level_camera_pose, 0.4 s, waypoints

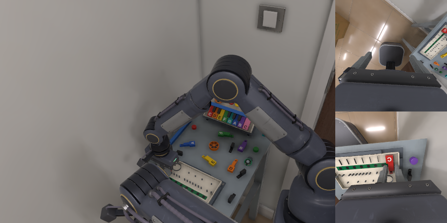R -113 866 615, 0 100 -1, -82 0 57, 20. L -86 637 261, 0 100 0, 14 0 99, 110. Base. Camera 901, -8 68 73, 99 12 0
R472717404500600499418500557020 L479659315500600500514500599110 B500500500

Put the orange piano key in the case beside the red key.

R480710405
